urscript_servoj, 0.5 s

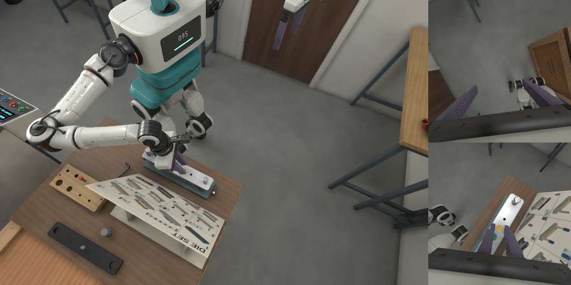R joints 57 78 -54 123 -96 80 7, 413 -310 130, 22 16 -96, 59 -81 0, 26. L joints -21 131 37 99 -51 93 -150, 407 330 346, 0 0 -100, 0 -100 0, 128. Torso joints 329. Base. Camera 686 -488 910, -28 38 -88, 76 64 4
servoj([0.9872, 1.3552, -0.9512, 2.1479, -1.6770, 1.4033, 0.1183]) # right
rq_move(204) # right
servoj([-0.3667, 2.2840, 0.6480, 1.7225, -0.8946, 1.6172, -2.6118]) # left
rq_move(0) # left
set_torso([0.329])
set_base([0.000, 0.000, 0.0000])

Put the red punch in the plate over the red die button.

servoj([1.0017, 1.7258, -0.8950, 2.2502, -1.4371, 1.4020, 0.0212]) # right
rq_move(192) # right
set_base([0.000, 0.000, -0.0003])
